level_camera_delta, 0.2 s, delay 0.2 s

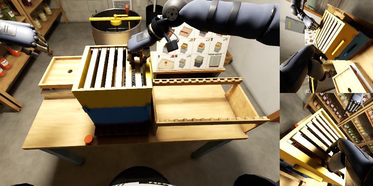R -9 359 412, -3 99 16, -100 -2 -6, 10, tips 15 31 123, 15 65 126, 7 45 62, -10 43 56, -22 42 51. L -352 301 392, -2 90 43, -100 0 -5, 22, tips 15 -21 124, 15 -73 126, 6 -44 74, -10 -40 66, -22 -39 59. Base. Camera 703, 0 81 59, 100 0 0

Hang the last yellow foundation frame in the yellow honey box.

R500478500500500500504t500497500i500501499m500500502r500500501l500500500 L500500500t500500500i500500500m500500500r500500500l500500500 B500500500
